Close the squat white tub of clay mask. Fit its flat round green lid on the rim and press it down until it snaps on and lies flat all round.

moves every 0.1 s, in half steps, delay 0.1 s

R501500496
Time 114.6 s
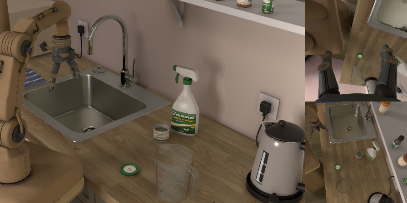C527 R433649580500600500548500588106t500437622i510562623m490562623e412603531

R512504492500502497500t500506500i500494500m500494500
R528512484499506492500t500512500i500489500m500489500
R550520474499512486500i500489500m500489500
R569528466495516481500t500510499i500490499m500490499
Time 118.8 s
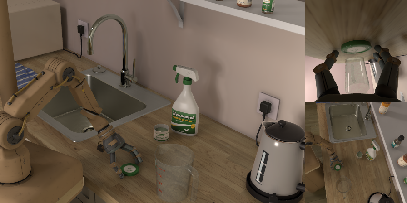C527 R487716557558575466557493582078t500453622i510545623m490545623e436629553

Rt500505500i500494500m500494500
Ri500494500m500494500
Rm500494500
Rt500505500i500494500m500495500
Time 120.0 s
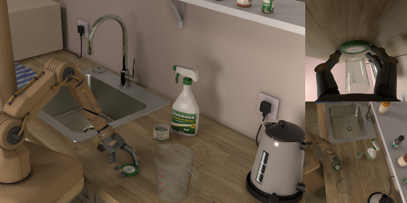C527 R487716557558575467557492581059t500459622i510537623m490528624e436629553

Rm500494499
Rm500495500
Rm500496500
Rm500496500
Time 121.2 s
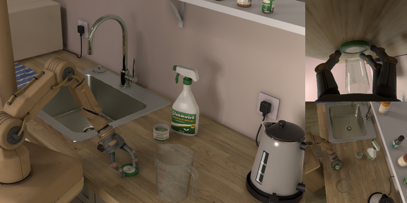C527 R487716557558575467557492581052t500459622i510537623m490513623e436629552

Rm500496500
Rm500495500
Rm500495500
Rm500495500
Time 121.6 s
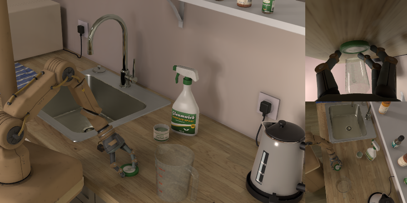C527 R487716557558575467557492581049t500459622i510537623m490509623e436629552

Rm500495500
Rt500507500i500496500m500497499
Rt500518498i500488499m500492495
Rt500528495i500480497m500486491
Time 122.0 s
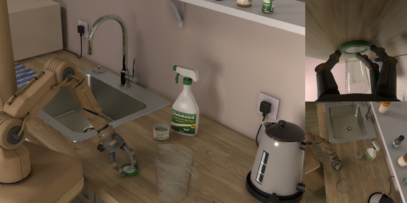C527 R487716557558575467557492581045t500461622i510537623m490503622e436629552

Rt500528494i500478496
Ri500474495m500489494
Ri500470495m500494498
Rt500522495i500468495m500497500
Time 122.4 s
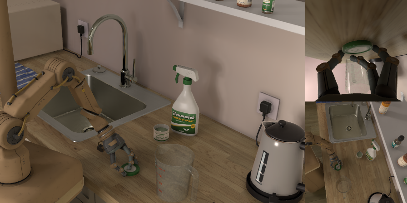C527 R487716557558575467557492581034t500467621i510541623m490490614e436629552

hold
hold
R503484500
R503466503500496500500
R505450504500486500500
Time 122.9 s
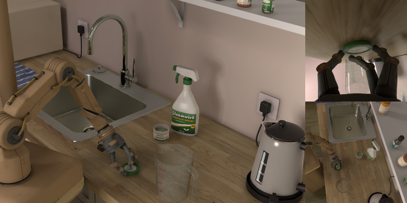C527 R487715557558575467557492582033t500467621i510541623m490488615e436628552

R508440509500476500500
R513442519500470500500
R518450528500468500500
R523464535501466498500
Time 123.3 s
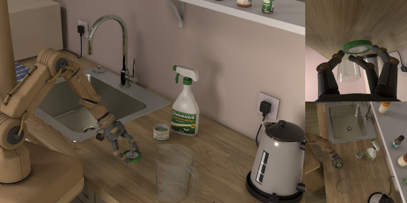C527 R489703560562575477543492590033t500467621i510541623m490488615e432619547

R527478540501466498500
R527488546500466500500
R529496547500466500500
R530498548501464498500
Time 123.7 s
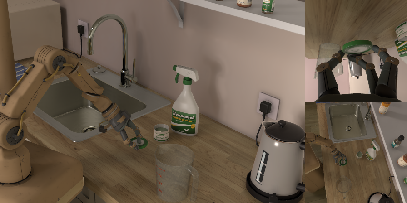C527 R495698572566575495516492598033t500467622i510541623m490488615e433618545

R530498548501464498500
R530500548500466500500
R530500548502466501500
R532500549503464500500
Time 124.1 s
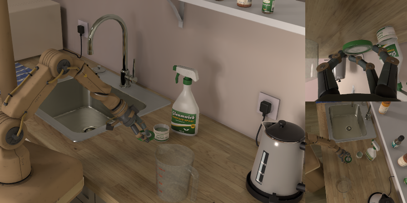C527 R501698582566575511493492599033t500467622i510541623m490488615e435621546

R531500551501464498500
R531500551500466500500
R533500551502466501500
R533502551503464500500
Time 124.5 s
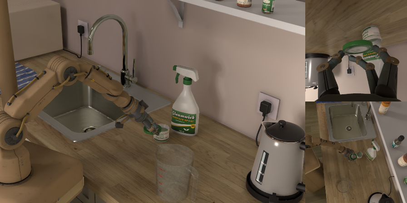C527 R508698595559575529464492593033t500467622i510541623m490488615e442629547

R532506549501466498500
R526506544500474500500
R519506536502482501500
R509506520503488500500
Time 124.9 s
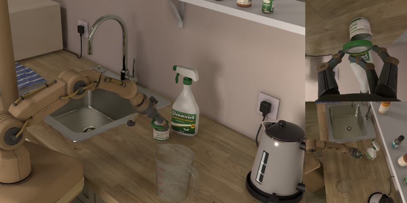C527 R514699605552575541446492584033t500467622i510541623m490488615e446639549

R503504505
R501500498
hold
hold
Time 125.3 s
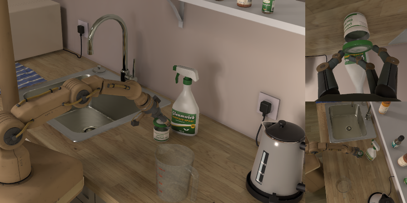C527 R516700609550574544442491581033t500467622i510541623m490488615e447645550

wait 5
R497508497500500503500
R497516497499500504500
R497520497
R498518496
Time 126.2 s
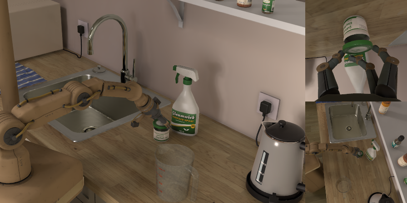C527 R516702609549575544442491581033t500467622i510541623m490488615e448647550

R498512496
R498508496
R498508496
R498508496
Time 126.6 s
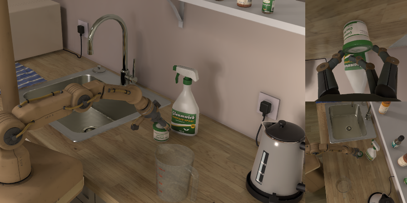C527 R516705609549575544442491581033t500467622i510541623m490488615e448649550

R498506496
R498504496
hold
hold
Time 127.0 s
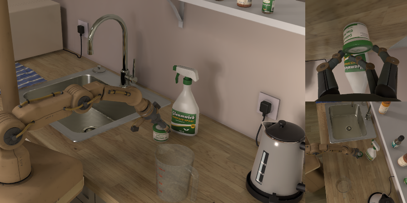C527 R516706609549575544442491581033t500467622i510541623m490488615e448650550

Rt500516497i500475497
Rt500506499i500491500
Rt500499500i500501500m500501500
Rt500499500i500501500m500502500
Rt500498500i500501500m500503500
Rt500498500i500502500m500503501
Rt500494500i500505500m500510503
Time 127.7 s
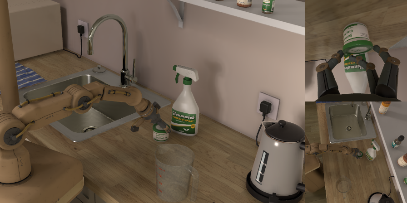C527 R516706609549576544442491581037t500465622i510543623m490490615e448650550

Rt500489500i500511500m500523506
Rt500485500i500514500m500537507
Rm500539506
Rt500495500i500505500m500534503
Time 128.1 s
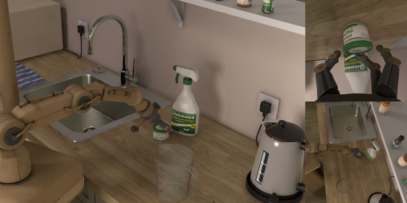C527 R516706609549576544442491581061t500455622i510553623m490508620e448650550

Rt500501500i500499500m500525500
Rt500504500i500496500
Ri500495500
R498496496i500495500m500504500
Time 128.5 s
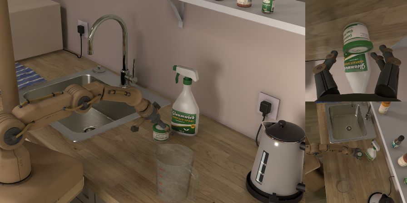C527 R516706609549576544442491581083t500452622i510555623m490543623e448650550

R496484499502500501500i500496500
R493476502503500503500i500496500
R493482499i500495500
R497492497i500495500
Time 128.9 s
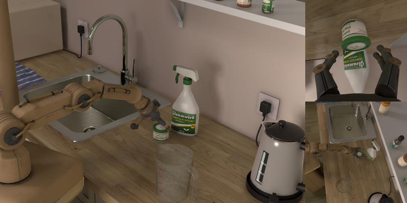C527 R515703610548576544442489581081t500453622i510551623m490546623e448648550

hold
Rt500501500i500497500m500497500
Rt500507500i500493500m500491500
Rt500511500i500488500m500488500
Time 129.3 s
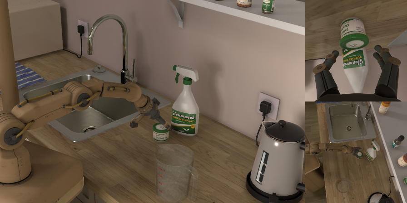C527 R515703610548576545442489581077t500454622i510546623m490545623e448648550

Ri500487500m500488500
Rt500508500i500487500m500488500
Ri500488500m500488500
Rt500505500i500495500m500495500
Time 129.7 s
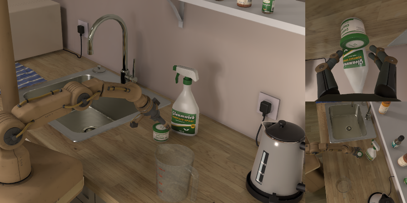C527 R515703610548576545442489581055t500464622i510534623m490533623e448648550

Rt500506500i500495500m500495500
Rt500504500i500496500m500497500
Rt500505500
Rt500504500
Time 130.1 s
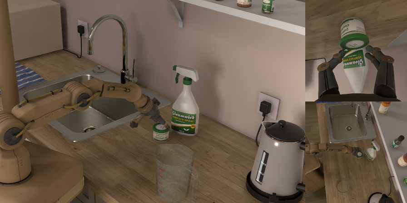C527 R515703610548576545442489581043t500469622i510527623m490526623e448648550

Rt500504500i500499500
Rt500505499i500496499m500495499
Rt500501500i500499500m500499500
R498500496t500504500i500497500m500497500
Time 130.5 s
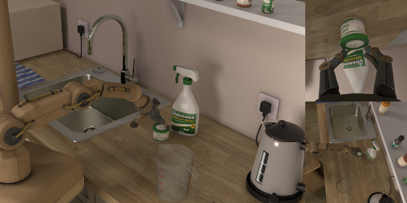C527 R515703610548576545442489581036t500474622i510524623m490524623e448648550

R498504496t500500501i500502501m500502501
R498508496m500502500
R498512496i500502500
R498512496
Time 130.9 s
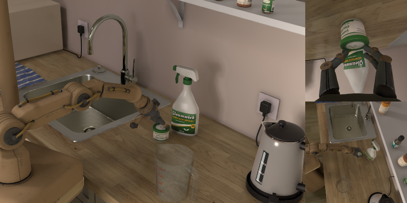C527 R515704610548575545442489581034t500475622i510524623m490524623e448649550

R498516496t500499500
R498520496
R498524496i500501501
R498526496t500498501
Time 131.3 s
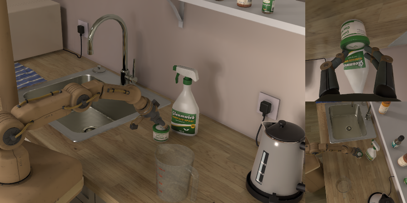C527 R515704610549575545442489581034t500476622i510524622m490525623e448649550

hold
Rt500497501
Ri500501502
hold
R498522499
R498508499t500496501
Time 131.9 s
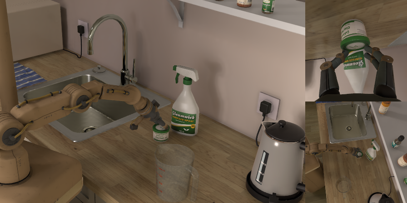C527 R515704610549574546442489581034t500476622i510525622m490525623e448650550

R498488496t500492501i500505502m500503500
R497470495t500486501i500512502m500509500
R490454490t500485500i500516500m500514500
R481446479t500485500i500517499m500518500
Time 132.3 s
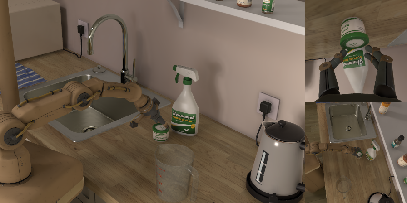C527 R515701610548576545442489581044t500469623i510528624m490527623e447646550

R472444472t500488499i500514498m500515500
R470450470i500509499m500510500
R472460474
R478470479
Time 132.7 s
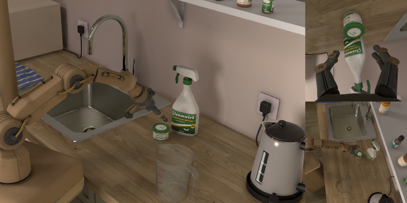C527 R509690605548575545442489581076t500454622i510545623m490544623e443630546

R486480486
R493490489
hold
hold
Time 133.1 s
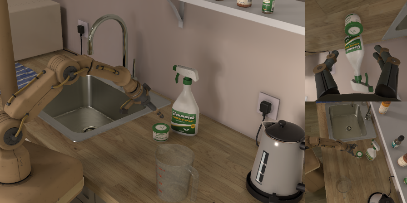C527 R506685602548575545442489581079t500453622i510547623m490546623e440624544

hold
hold
hold
R501500498
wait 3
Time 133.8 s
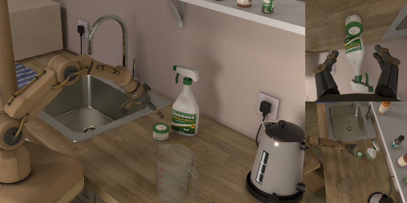C527 R506685602548576545442489581079t500452622i510547623m490546623e440624544

hold
hold
hold
hold
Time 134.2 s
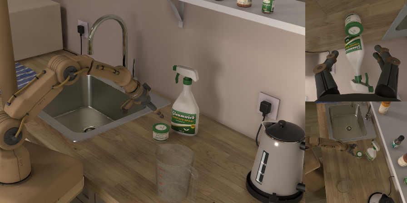C527 R506685602548576545442489581079t500452622i510547623m490546623e440624544

hold
hold
hold
hold
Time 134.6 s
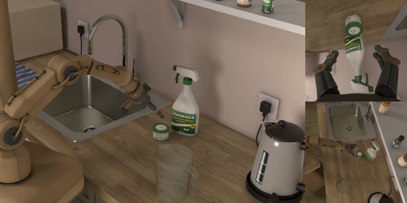C527 R506685602548576545442489581079t500452622i510547623m490546623e440624544

done
